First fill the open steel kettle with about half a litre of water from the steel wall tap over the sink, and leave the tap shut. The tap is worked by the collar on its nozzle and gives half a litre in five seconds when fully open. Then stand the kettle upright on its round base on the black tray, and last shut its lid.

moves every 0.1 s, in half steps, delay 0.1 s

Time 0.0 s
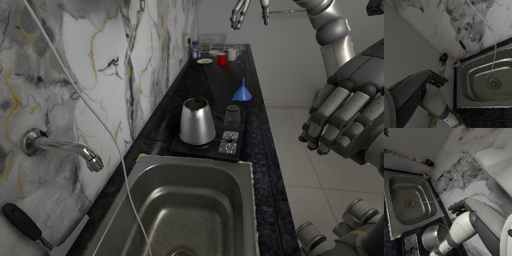C534 R541520414500600500406500465081t513490603i518589604m503590605r489590602l476588586e613534432 L543537301500600500594500535081t513510603i518411604m503411605r489410602l476412586e592528243

hold
R496506499e486510503 L496508499e491510498
R489522496501500498500e465534508 L491524496501500498500e472532494
R484540493501500496500e449558510 L486544495501500496500e457552492
R484552493e449572510 L485556495e454558488
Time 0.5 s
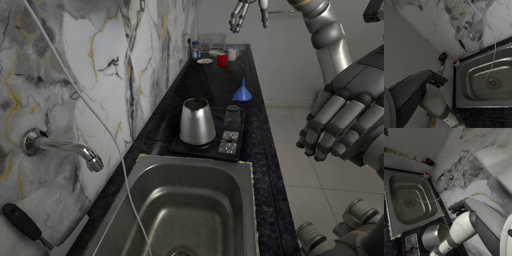C534 R540523413501600501406501465081t513490603i518589604m503590605r489590602l476588586e610537433 L542540301501600501594498535081t513510603i518411604m503411605r489410602l476412586e590531243

R493552497e455576511 L487560497501500498500e462556486
R505544503500500500500e463570507 L480566492503500493500e461560483
R507538503e469558499 L466574485504500489500e457566481
R500538500e470556497 L453582482505500486500e453574482
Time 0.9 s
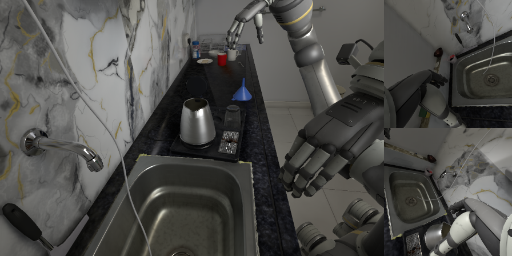C534 R539534413502600501406502466081t513490603i518589604m503590605r489590602l476588586e600553435 L537555299506600502594494535081t513510603i518411604m503411605r489410602l476412586e580545239

R502540500e471558499 L453586482505500486500e451578483
R509536504500500502500e475556500 L460582487505500486500e455576484
R514532505e485550497 L467574489505500488500e462570486
R511524504499500502500e496538491 L475556489504500493500e469556491
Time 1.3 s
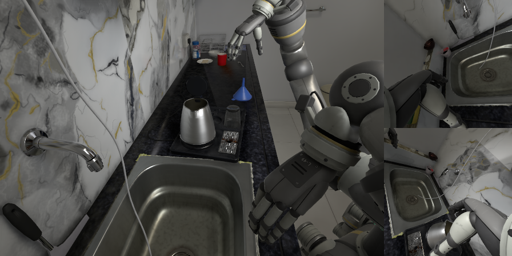C534 R539543413501600501406502465081t513490603i518589604m503590605r489590602l476588586e594566435 L527574296516598506592483534081t513510603i518411604m503411605r489410602l476412586e570561236

R511512504499500502500e506520492 L488528495501500496500e483532496
R509500504
hold
hold
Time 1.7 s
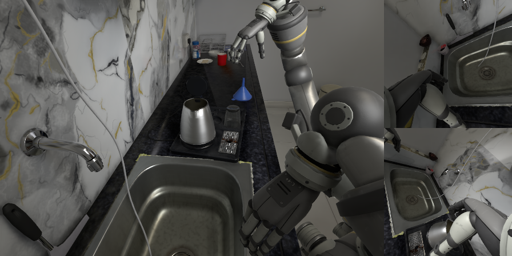C534 R542545414500600500406500466081t513490603i518589604m503590605r489590602l476588586e594571434 L526578295518598507592480534081t513510603i518411604m503411605r489410602l476412586e565569235

hold
hold
Lt509494502i500496498m500498500
R502500500 Lt536473499i502487494m500491498r500496499l499499499
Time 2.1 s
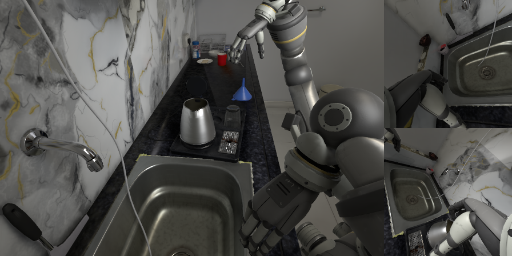C534 R541545414500600500406500465081t513490603i518589604m503590605r489590602l476588586e594571434 L525579295519598507592480534081t513510603i518411604m503411605r489410602l476412586e565569235

Lt550447486i503474484m500478494r499490496l497495497
Lt540427469i504473481m500470487r497477487l493489491
Lt504425459i503480483m500475487r496474483l492488489
Lt487449470i502489488m500484489l493489489
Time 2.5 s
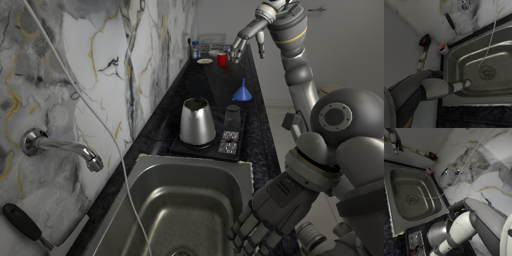C534 R541545414500600500406500465081t513490603i518589604m503590605r489590602l476588586e594571434 L525579295519598507592480534054t567453586i521386589m503385597r488394595l472406582e565569235

Li501497497m500493494r498492493l496494494
Lt493493496m500501501r499497497l498497497
Lt494502505i502508507m501534516r501513510l499501501
Lt491510512i502517514m501578504r504558515l503530514
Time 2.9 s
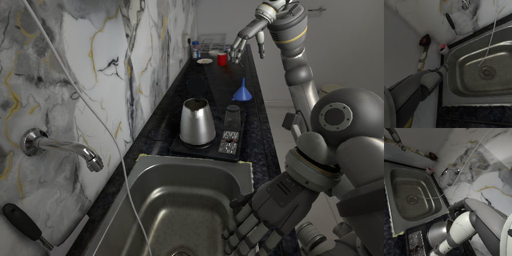C534 R541545414500600500406500466081t513490603i518589604m503590605r489590602l476588586e594571434 L525579295519598507592480534024t551416564i522382584m503376591r485381584l467399575e565569235

Lt484516514i502522515m501585471r506586488l511562501
Lt481516510i501515509m501557449r505573458l513566473
Lt485508504i500510505m500520458r503535449l507542459
Lt493504501i500506503r501505469l504512469
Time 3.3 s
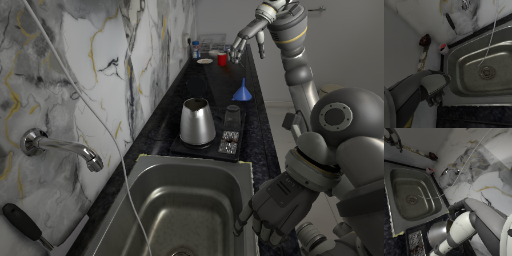C534 R541545414500600500406500465081t513490603i518589604m503590605r489590602l476588586e594571434 L525579295519598507592480534000t532431579i524403600m504466564r491468569l477467569e565569235

Lt498502500i500504502m500500495l503499487
Rt500501500i500499500m500499500r500499500l500499500 L498500500t500503501m500500498l502499495
R491510504500506500500t500504501i500496501m500495500r500496500l500497502e505506503 L482500504499506506500l501499497
R478524511500512500500t500507501i500493501m500492500r500492500l500495503e514510505 L462500511499512515500t500502500
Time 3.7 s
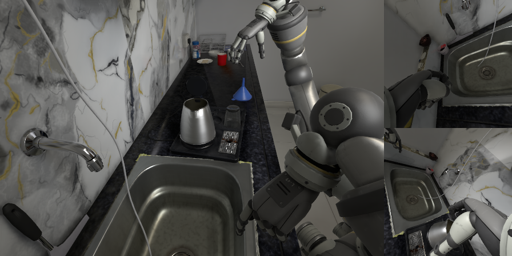C534 R541545414500600500406500466081t513490603i518588605m503589605r489589602l476587586e594571434 L525579295518598507592480534000t528434579i524408602m504466554r492468549l481469547e565569235

R465536517500518500500t500510501i500491501m500490500r500490500l500493504e522510505 L442502516501516520500
R459542520500522500500t500511500i500489500m500489500r500489500l501493503e527508502 L433502520500518525500
R459544520500524500500t500511500i500489500m500489500r500489500l501492503e527506500 L428500519500520527500
R460546522500524500500t500511500i500489500m500489500r500489500l500491502e515510505 L428502519500520527500
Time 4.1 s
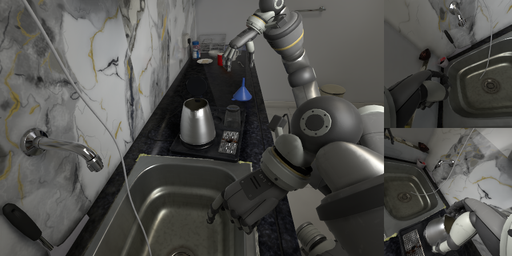C534 R533553417500600500402500480063t513502605i518577605m503577605r490577602l477579590e598573435 L512579299503600505598496522000t528435579i524408602m504466554r492468549l482469546e563571236

R458546522500524500500t500511500i500489500m500489500r500489500l500490501 L428502519500520527500
R456546523500524500500t500503500i500496500m500495500r500494500 L427502521500520527500
R458544520500524500500t500512499i500495500r500495500l500494500 L427502521500520527500
R458544520500524500500t500501500i500498500m500499500r500499500l500499500e493508504 L428502519500520527500e474540512
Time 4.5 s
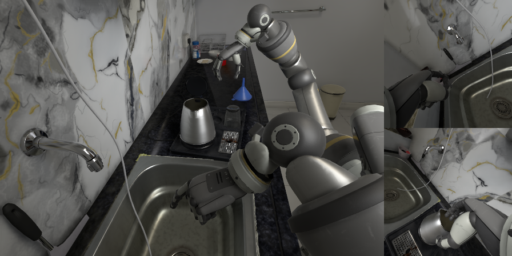C534 R525562422500600500400500496042t513512605i518566605m503567605r490567602l477569592e599576436 L497579302487599506599512508000t528435579i524408602m504466554r492468549l482469546e560575239

R458544520500524502500t500503500i500496500m500495500r500496500l500496500e493512506 L428502519500520527500e473544515
R458546520502524501500t500504500i500496500m500497500 L427504519500520527500e480536511
R458546522500524500500t501517496i500490498m500495499 L428502519500520527500e482530512
R460544522500524500500t500501500i500499500m500499500r500499500 L430502519500520527500
